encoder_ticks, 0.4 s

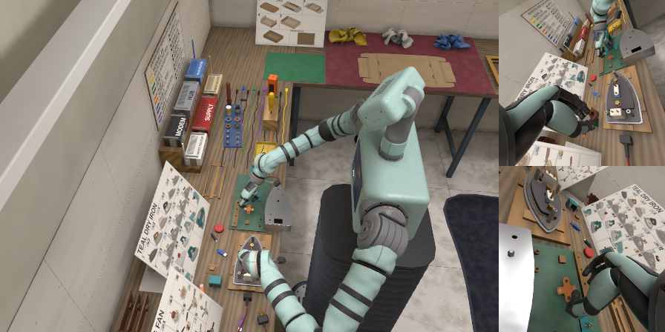R joints 18 38 -39 85 66 -48 -7, 429 -203 48, -1 0 -100, 71 70 0, 19, tips 14 17 90, 14 62 92, 5 36 62. L joints 28 59 -47 119 71 -60 24, 386 173 204, 0 0 -100, -65 76 0, 10, tips 13 -27 105, 20 -50 105, 6 -50 106. Torso joints 400. Base. Camera 275 881 1487, 9 -67 -74, -99 -12 -1
2250,2485,1602,3010,2804,1505,1965,19,14,17,90,14,62,92,5,36,62,2363,2720,1519,3398,2852,1362,2319,10,13,-27,105,20,-50,105,6,-50,106,400,0,0,2048

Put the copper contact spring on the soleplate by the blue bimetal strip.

2254,2453,1587,2928,2809,1565,1888,19,14,17,90,13,62,92,5,36,62,2363,2720,1519,3399,2852,1362,2319,0,14,-46,98,19,-42,102,5,-39,101,400,0,0,2048
